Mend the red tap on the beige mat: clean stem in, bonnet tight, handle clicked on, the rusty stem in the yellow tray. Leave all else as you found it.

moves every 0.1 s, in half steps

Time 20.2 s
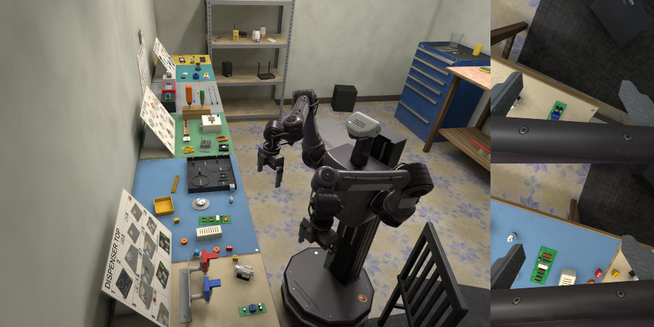C535 R530700506500600500555500417110e569642569 L564711422500600500555500417110e636649442

R500502497 L500502497
R500500497 L500500497
R500494497e499492509 L500496497e498490506
R498486496e497484510 L500488497e499482504
R498480496e496478512 L500480497e498476503
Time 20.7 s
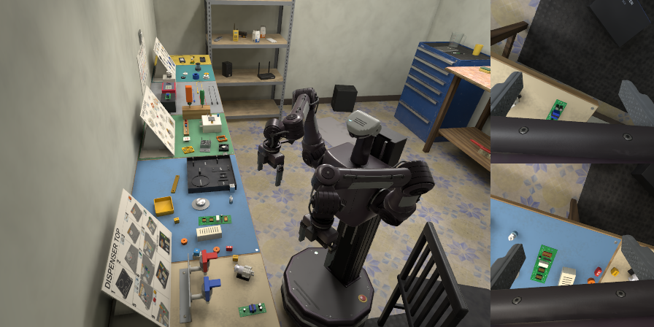C535 R530697506500600500555500417110e569640569 L564708422500600500555500417110e636647443

R500474497e496472512 L500474497e498470503
R500466497e497464510 L500468497e498462506
R500460497e501460508 L498462496e497456508
R500454497e507458505 L500456497e495456511
R498454496e508458503 L500456497e495456511
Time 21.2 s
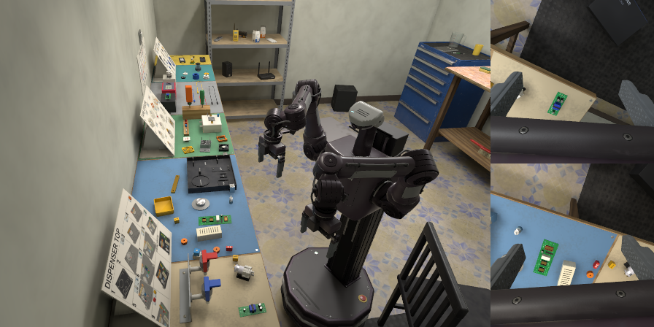C535 R530686506500600500555500417110e570630568 L564697422500600500555500417110e635637443

R498458496e503460507 L499458494e496456509
R501462496e499460512 L499462494e498458506
R501462496e496462512 L500464497e499458504
R498462496e496460512 L500464497e499458504
R498460496e499460512 L500462497e498458506
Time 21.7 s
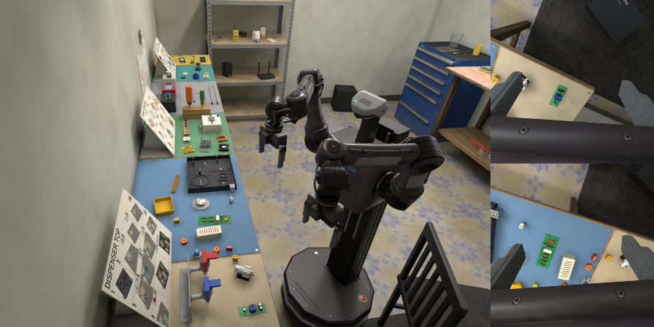C535 R530675506500600500555500417110e570619568 L564685422500600500555500417110e635626444

R500464497e498460513 L500464497e499458504
R500462497e498460513 L500464497e498458506
R498462496e496460512 L498464496e498458506
R498460496e499460509 L498462496e497458508
R501462496e499460512 L500462497e498458506
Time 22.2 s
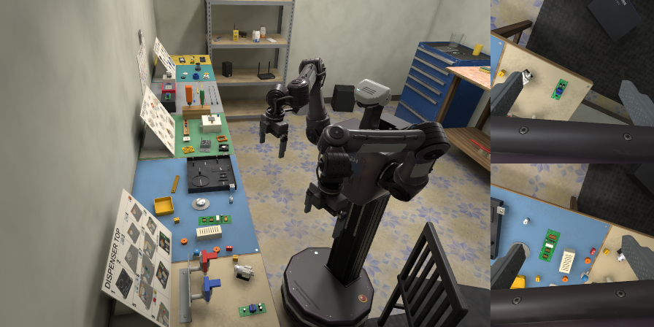C535 R530664506500600500555500417110e571608568 L564674422500600500555500417110e635615444

R501462496e498460513 L501464496e499458504
R500462497e495460514 L501464496e498458503
R498464496e495460514 L498464496e498458503
R498462496e499460512 L498462496e498458506
R498460496e499460512 L498462496e498458506
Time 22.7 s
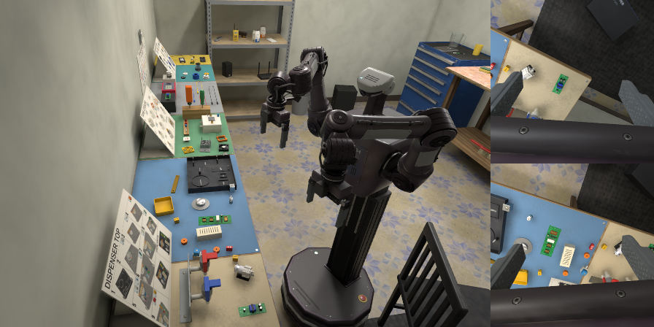C535 R530653506500600500555500417110e571597568 L564663422500600500555500417110e635604444

R500462497e498460513 L500464497e499458504
R501464496e495460514 L500464497e499458504
R499460494e499460512 L501462496e498458506
R498462496e498460513 L499462494e498458506
R498462496e498460513 L498462496e498458506
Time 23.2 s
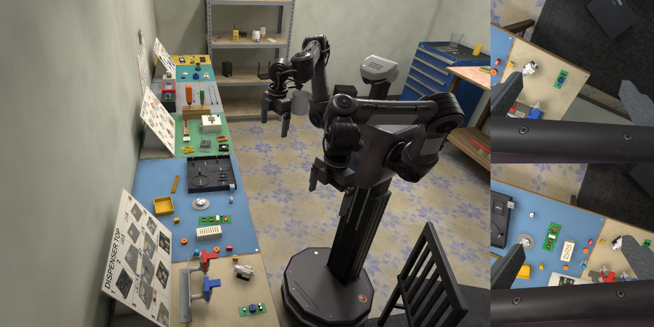C535 R530642506500600500555500417110e571586568 L564652421500600500555500417110e635593444

R498464496e495460514 L500464497e499458504
R500462497e497460515 L500464497e499458504
R500462497e498460513 L498464496e498458506
R499462494e498460513 L498464496e498458506
R499460494e499460512 L501462496e498458506
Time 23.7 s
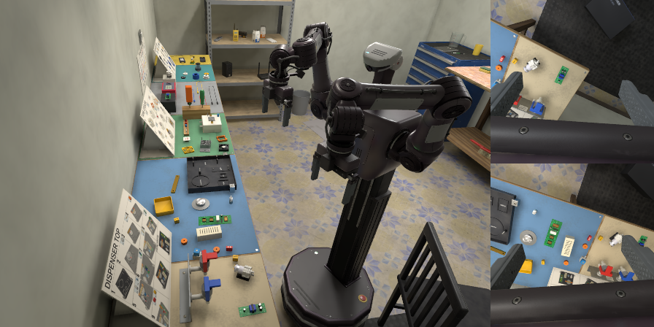C535 R530631506500600500555500417110e570575568 L564641422500600500555500417110e635582444

R498460496e499460512 L501462496e498458506
R498462496e498460513 L498462496e498458506
R501462496e498460513 L498462496e498458506
R500464497e497462515 L498464496e499458504
R498464496e497462515 L501464496e499458504
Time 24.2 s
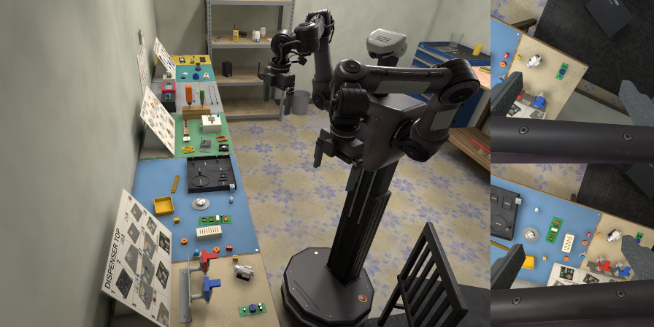C535 R530620506500600500555500417110e570564568 L564630422500600500555500417110e635571444

R499466494e496462517 L501468496e500458503
R499470494e491464520 L498472496e501460498
R498476496e487468522 L498478496e502466497
R498484496e492480519 L498486496e500476500
Re497492515 L498494496e498488506
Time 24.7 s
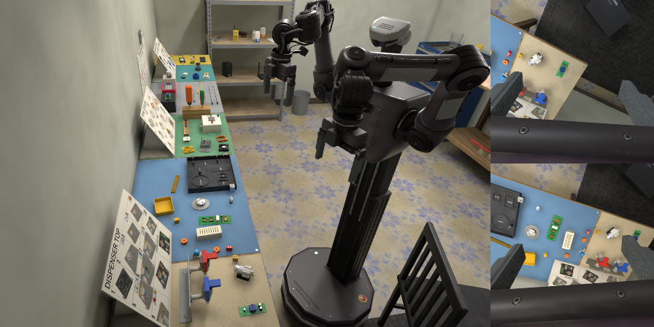C535 R530613506500600500555500417110e568555569 L563624422500600500555500417110e636562442

hold
hold
hold
R501498496497508490500
R505498493494516481500e493502520
R505500493490522473500e490502527
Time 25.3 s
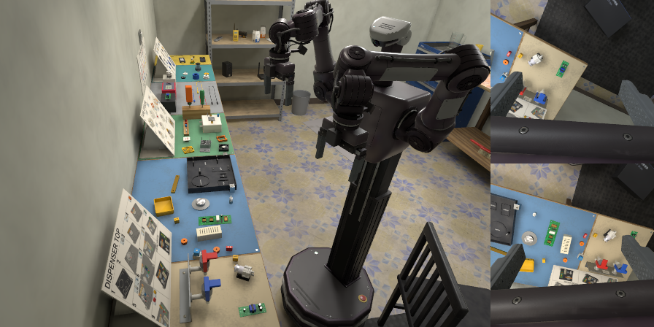C535 R531613506507600497550494414110e568555569 L564623422500600500555500417110e636562442

R506500492489524467500e476510530
R507500493489526463500e468514528
R506498492492528460500e464516531
R507498490493526461500
R509498491495524465500
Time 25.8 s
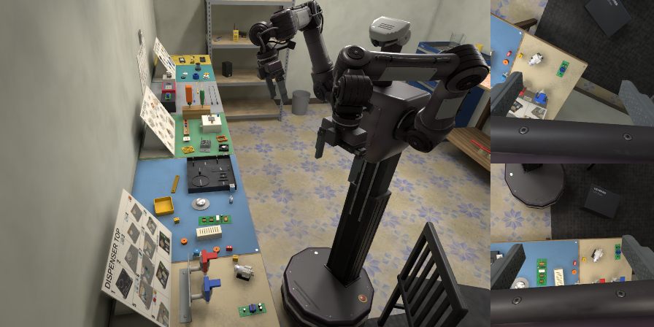C535 R533612505538591483521474406110e558559574 L563623422500600500555500417110e636562442

R507498493498518472500e470518528
R505498493498512479500e481512523
R502500494499506487500e491506516
hold
hold
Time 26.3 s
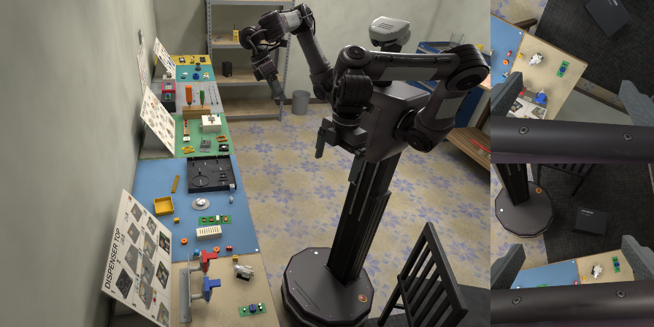C535 R534611504551583477507470405110e553562577 L563623422500600500555500417110e636562442

hold
hold
hold
R500504493
R499504492
hold
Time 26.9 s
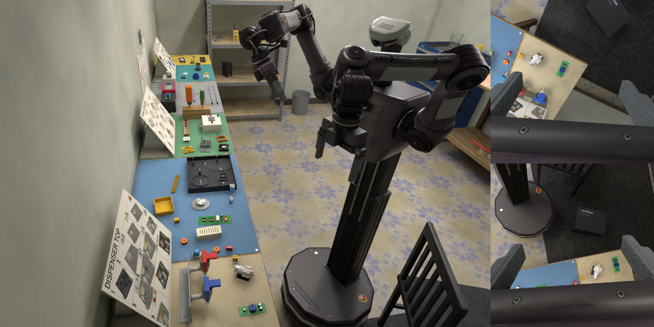C535 R534611504551583477507470405110e552562577 L563623422500600500555500417110e636562442

R499504494
L501502496
hold
R501502496 B503500502
B510501506
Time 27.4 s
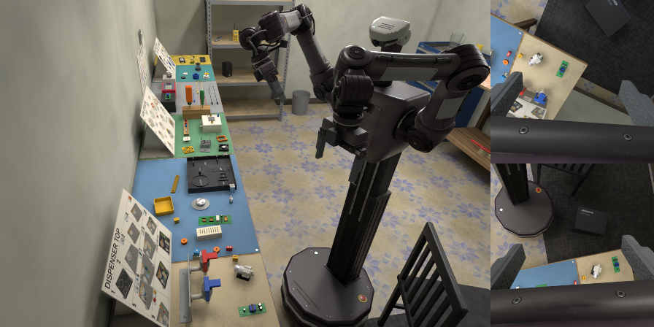C535 R534612504551583477507470405110e552563576 L564623422500600500555500417110e636562442

B520503511
B529504516
B536504521
B540505524
B543506525
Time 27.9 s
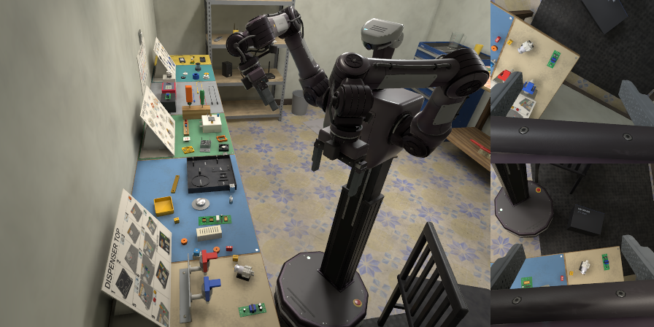C535 R523612485553583481513470406110e537563559 L558624405500600500561500421110e629562431

B544506525
B542505525
B539505523
B534505518
B527504514
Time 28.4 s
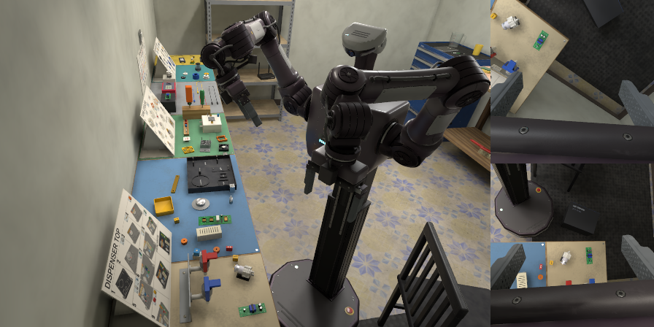C535 R509612460554583486522470407110e518563536 L551624383501600500568499426110e624562416

B518503511
B509501507
R517502507
hold
hold
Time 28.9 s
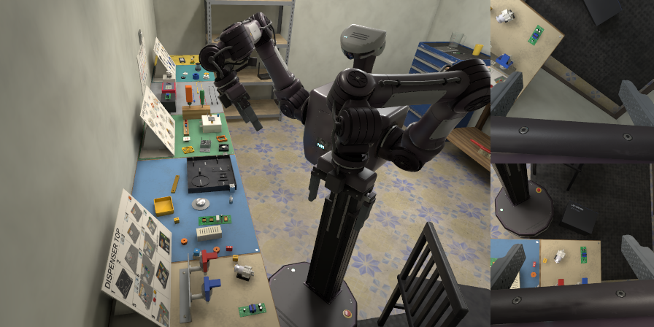C535 R510611455554583487524470408110e514563531 L554623379500600500569500428110e624561412

R499508492
hold
hold
hold
hold
